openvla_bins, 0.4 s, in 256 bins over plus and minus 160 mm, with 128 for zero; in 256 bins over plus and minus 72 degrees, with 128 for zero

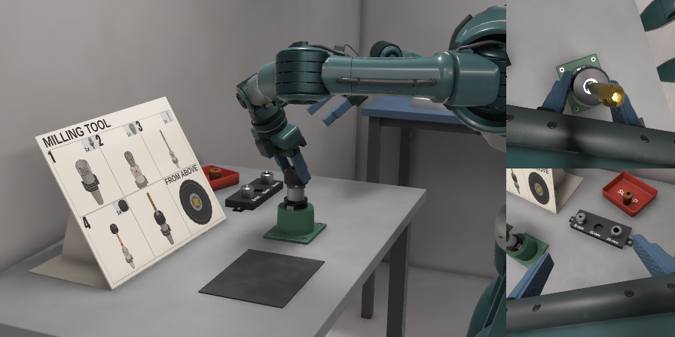R 159 -128 1897, -74 67 0, -24 -27 93, 110. L 88 9 1664, 40 76 51, 58 22 -78, 49. Base. Camera 599, 0 -96 -28

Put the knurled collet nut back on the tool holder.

128 128 128 128 128 128 255 128 127 128 128 204 149 89 128 128 128
